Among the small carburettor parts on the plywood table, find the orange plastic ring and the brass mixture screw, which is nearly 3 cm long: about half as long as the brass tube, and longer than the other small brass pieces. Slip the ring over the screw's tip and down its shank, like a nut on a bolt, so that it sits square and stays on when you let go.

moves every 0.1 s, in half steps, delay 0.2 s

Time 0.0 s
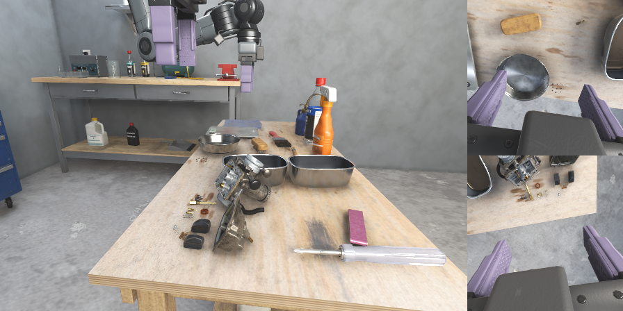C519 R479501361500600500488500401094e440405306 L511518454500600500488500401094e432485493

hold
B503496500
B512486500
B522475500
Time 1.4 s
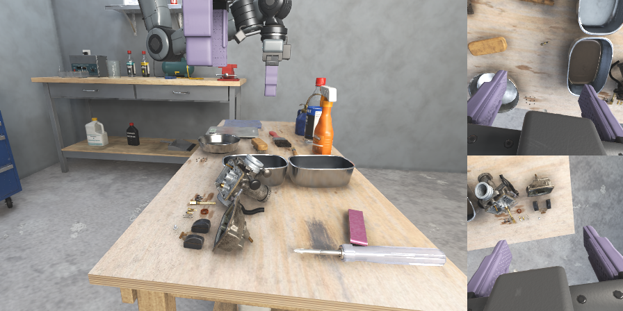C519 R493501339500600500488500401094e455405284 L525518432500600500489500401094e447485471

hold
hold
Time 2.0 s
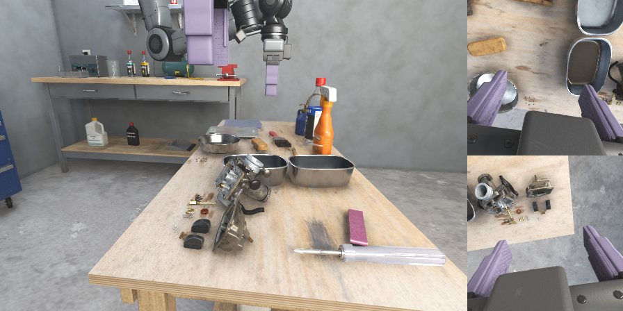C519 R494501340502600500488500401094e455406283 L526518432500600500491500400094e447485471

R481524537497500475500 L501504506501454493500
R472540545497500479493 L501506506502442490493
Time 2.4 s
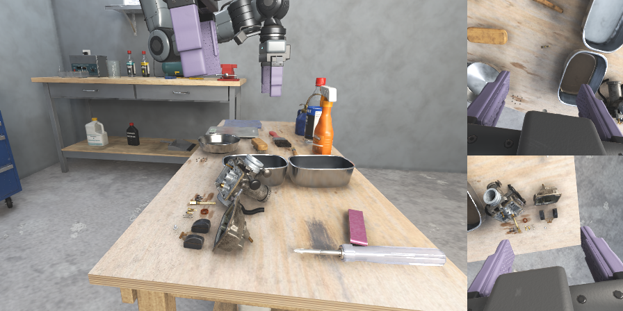C519 R489508348519598497488500401081e455410284 L526519433506600503531501405080e447485476

R469580544e535552535 L501514508503432492500
R472586541500500500493e532556536 L500518509504430494493
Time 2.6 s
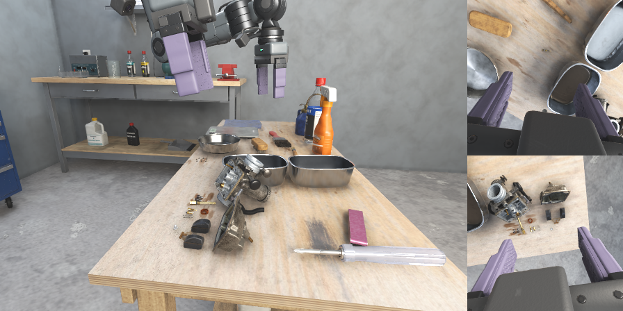C519 R486514352521598498488500401074e459416287 L526520434507600505549501413073e449485480

R476588535e520560535 L498522510501430497500
R484588529500500500493e514556531 L497524508498430501493
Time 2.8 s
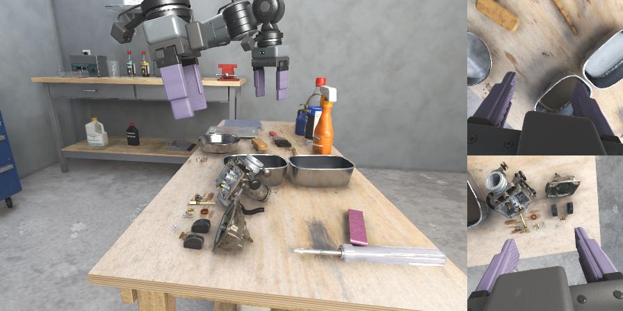C519 R482527358521598497488500401067e463422291 L526523435508599509575500434066e451484483

R493588523e509554531 L495526504496432502500
R506588519502498499493e507548530 L497528503494432501493
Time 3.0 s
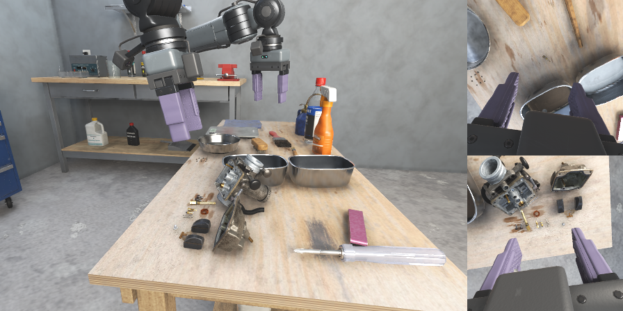C519 R481534360521598497488500401060e465429295 L526525436505599510587500450059e452484483

R515586513e508544533 L497532503492432501500
R517576510500500500493e509538531 L497536503487432501493
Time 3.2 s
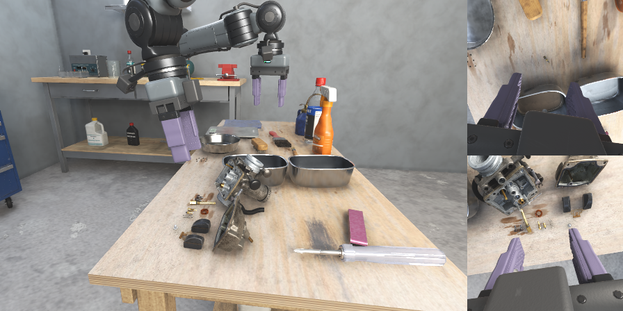C519 R482544362521598497488500401053e465435298 L525528436503600509597500475052e452484482

R519562507e508532527 L499540503487436499500
R513544505502500499493e505522520 L499548503488444499493
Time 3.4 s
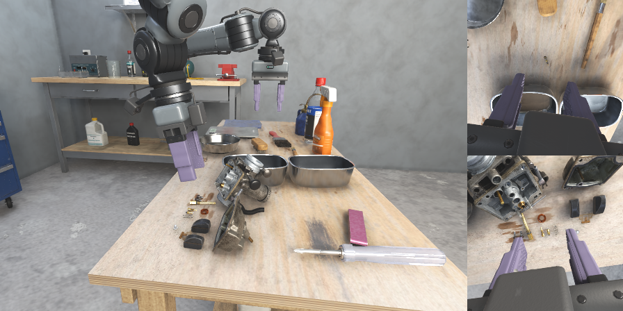C519 R484553364521598497488500401046e467439302 L525532437500600504600500501045e451485480

R509528500 L501558502490456498500
R506512499500500500493 L500568500492472497493
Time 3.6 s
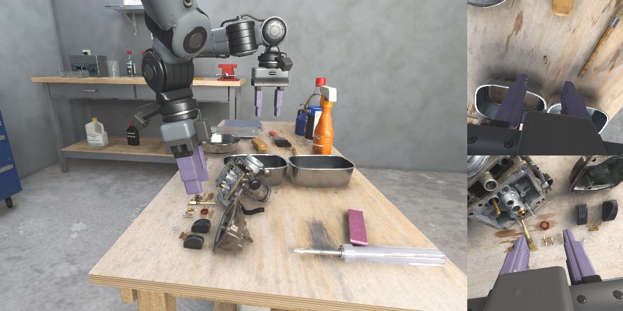C519 R485558364521598497488500401039e467442305 L525537437500600500597500523038e448485476

L499576503495484498500
R499500503500500500493 L497576503499494498493
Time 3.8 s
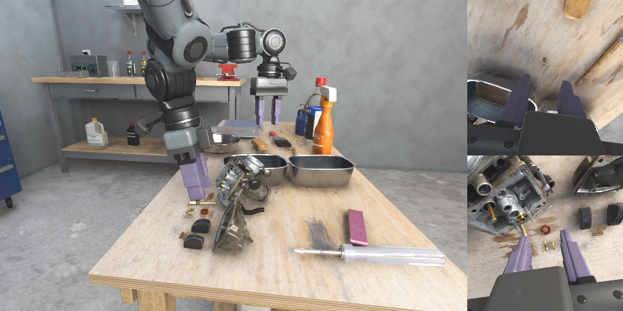C519 R486560364521598497488500401032e467443305 L525545437501600496594500535031e444486470

L499566503
L501546502500500500494
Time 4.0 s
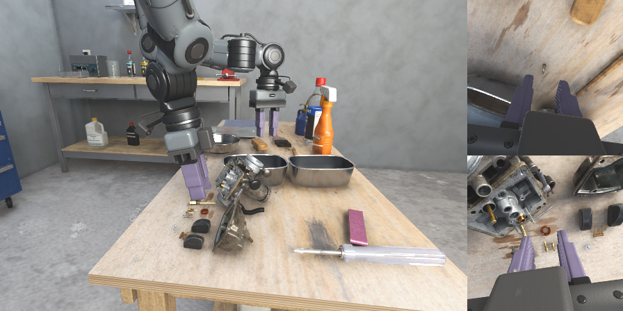C519 R486560364521598497488500401025e468443305 L525555438501600496593500538024e442485464

L500528500500500500500
L502512499e499500503
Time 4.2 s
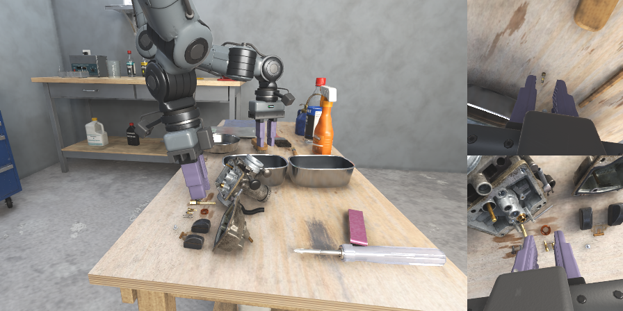C519 R486560364521598497488500401025e468443306 L525559438501600496593501538018e442485461

L500504500
R500500500
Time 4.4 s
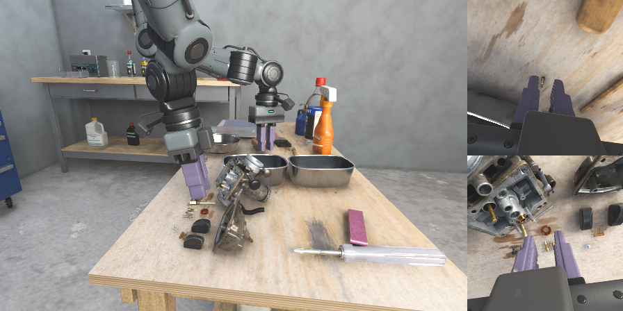C519 R486560364521598497488500401025e468443305 L525561438501600496593500538018e442485461

hold
hold
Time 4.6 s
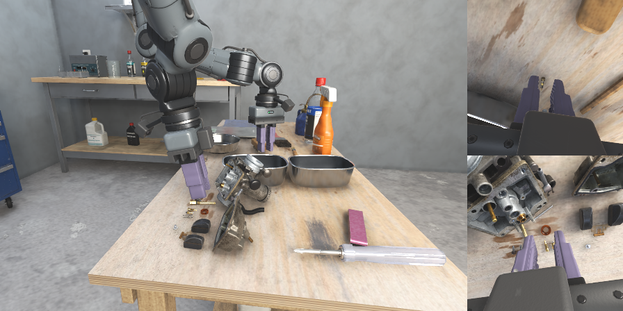C519 R486560364521598497488500401025e468443305 L525561438501600496593500538018e442485461

R504508498 L500508500
R506518499 L498518501500498500500
R508530499 L498530501500496500500e497500499
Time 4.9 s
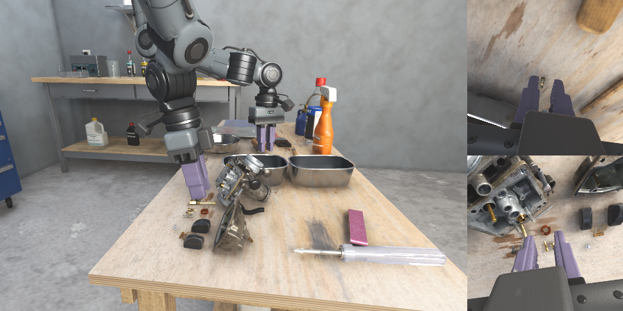C519 R486560364521598497488500401025e467443306 L525561438502600496593500538018e442485461

R513538499 L496538502500494500500e499500503
R512536501 L497536503e503498501
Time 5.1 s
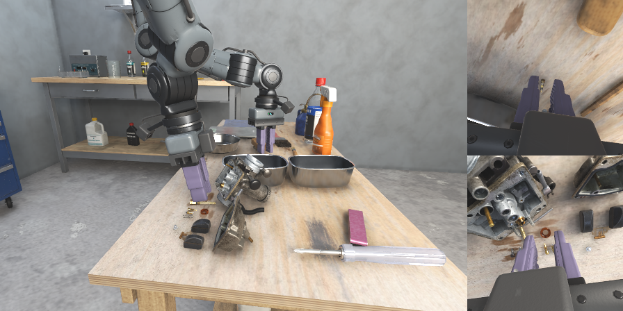C519 R487563364521598497488500401025e468445307 L525563438502600496592500539018e442484461

R508528499 L500526500e504498500
R505516498 L501516497e503500503
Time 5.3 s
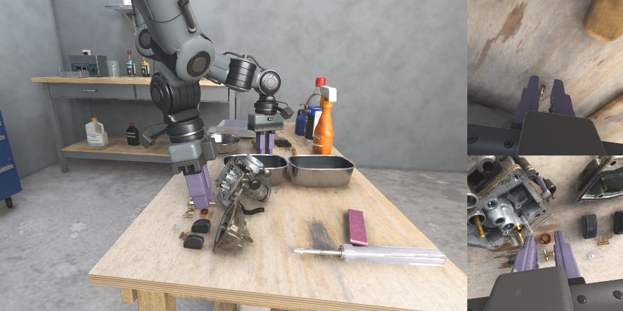C519 R488568364521598497488500401025e468447309 L524569438501600496591500541018e442484461

R502508499 L502510499e500502504
Le501500502
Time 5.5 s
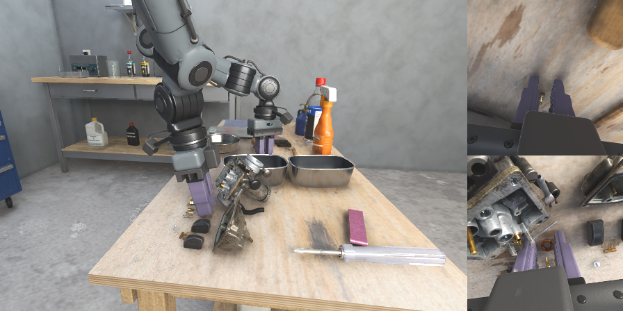C519 R489570364521598497488500401025e468447310 L524570438501600496591500541018e443484461

hold
hold
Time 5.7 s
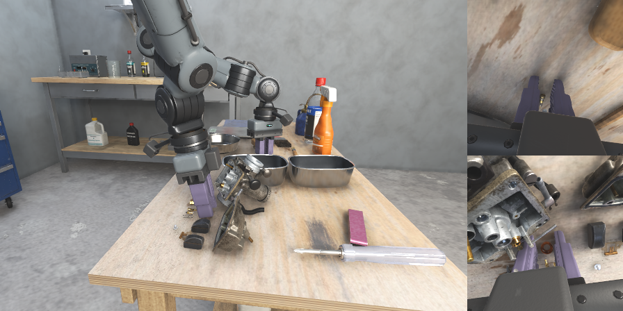C519 R489570364521598498489500401024e468447310 L524570438501600496591500541018e443484462

hold
R500504500499500498493 L502504499499500498493
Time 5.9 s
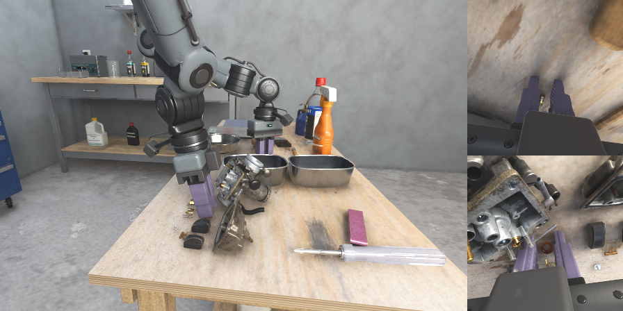C519 R489570364521598498489500401024e468447310 L524570438501600497591500541018e443484462

R500500500 L501500497
hold
hold
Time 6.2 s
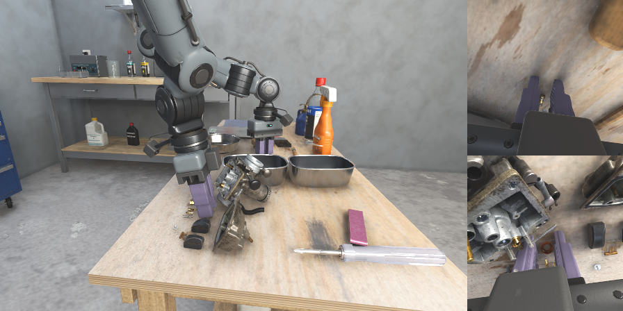C519 R489570364521598497489500401024e468447310 L524570438502600497591500541018e443485462

hold
R501500497500500500493 L503500501500500500496
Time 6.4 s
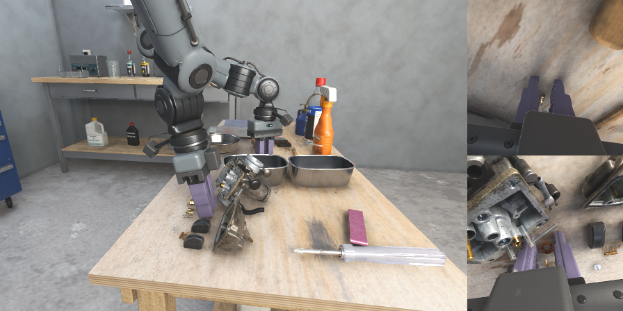C519 R489570364522598497489500401017e468447310 L524570438502600496591500541011e442485462

hold
L500500500500500500497
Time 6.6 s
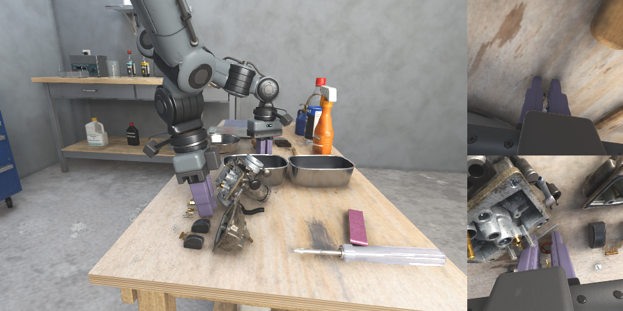C519 R489570364522598497489500401015e468447310 L524570438502600496591500541006e443484462

hold
R500500500500500500494
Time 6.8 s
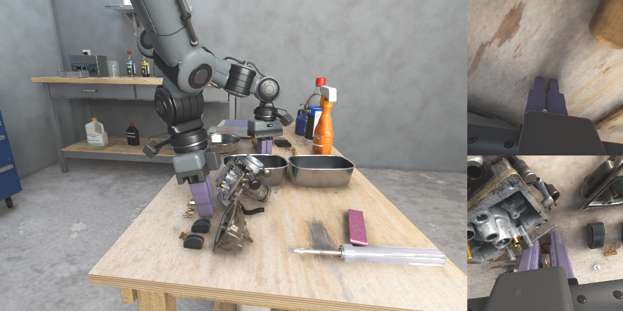C519 R489570364522598497489500401015e468447310 L524570438502600496591500541005e443484462

R500500500500500500504 L500500500500500500504
hold
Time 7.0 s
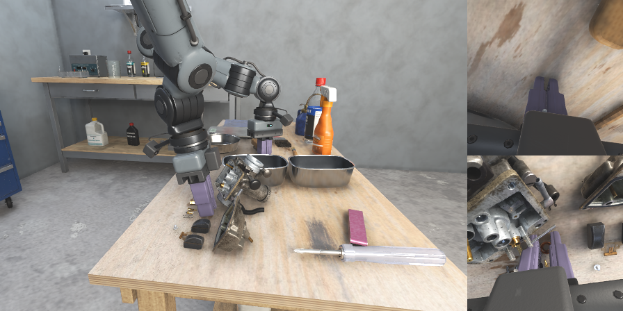C519 R489570364522598497489500401015e468447310 L524570438502600496591500541005e443484462

R498494501 L500492500
R494484501 L500482500
R489470500500498500500 L502468499500502500500
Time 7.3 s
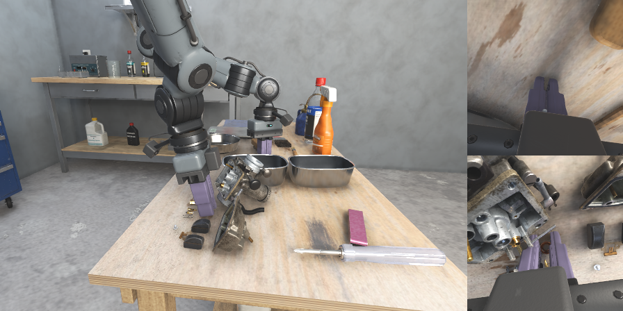C519 R489569364522598497489500401015e468447310 L524570438502600496591500541005e442484462

R486458502501492497500 L504454498500508500500
R480446505502480495500e484474463 L508438494501518502500
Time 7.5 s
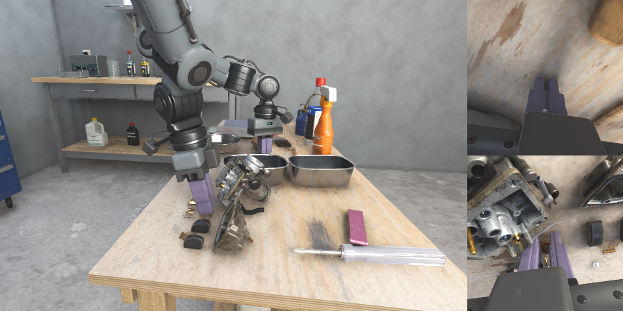C519 R488567364522598497489500401015e467446308 L524567438502600496591500541005e442485463

R477438508500468491500e475470454 L514426487503530501500
R486436513503460481500e465472450 L524420480503544501500
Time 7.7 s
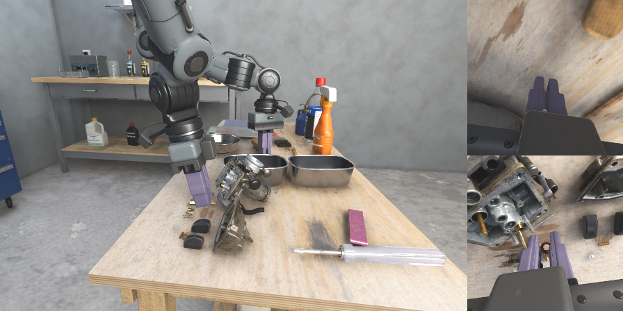C519 R486562364523597499493501400015e466443304 L525561438502600496593500537005e442485465

R497440523508460474500e453478449 L530420478503556501500
R518446536513470466500e449496459 L534426474503564501500
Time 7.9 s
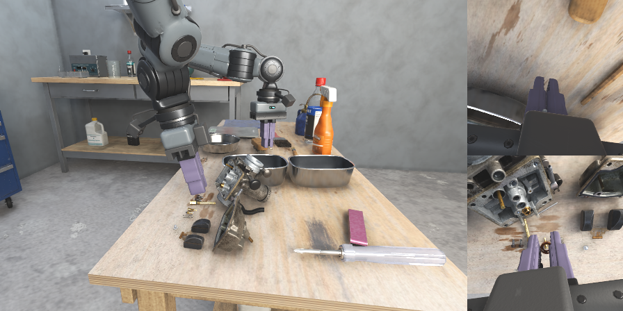C519 R484555365527596503507501400015e462439298 L527553436501600497597499524005e444485468

R544452548519484459500e453518477 L536438473503568501500
R566458558527500453500e459546501 L536450473503570501500
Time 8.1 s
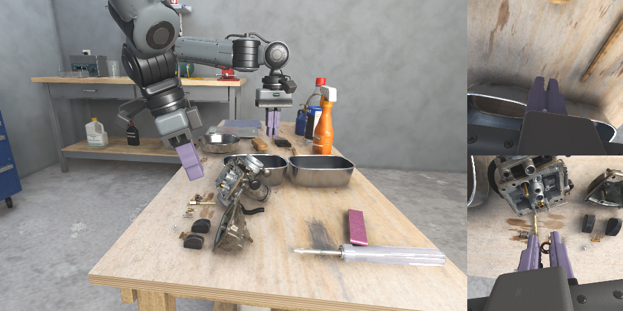C519 R484548368537592511522503402015e457438294 L530544433501600498600499501005e449484469

R580460565532512449500e479562527 L535462471500570500500
R584460565534516448500e501568550 L535470471495568502500
